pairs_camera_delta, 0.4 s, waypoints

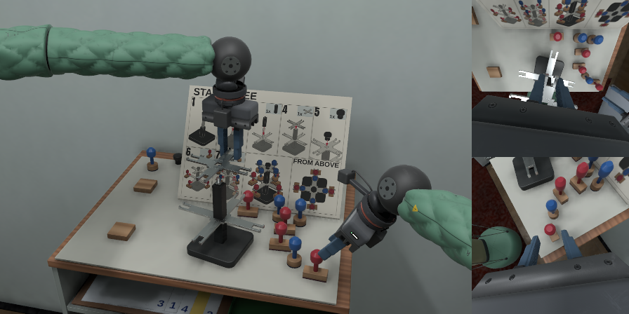R 188 177 983, -47 58 66, 54 -40 74, 43. L -11 -11 1080, 1 88 48, 89 21 -40, 23. Camera 726, -1 -88 -48

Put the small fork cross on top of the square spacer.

R: position x=-1 y=-1 z=+1 | L: position x=+3 y=+21 z=+1 rotation rx=-0.4 ry=+0.4 rz=+0.1 grip=-22
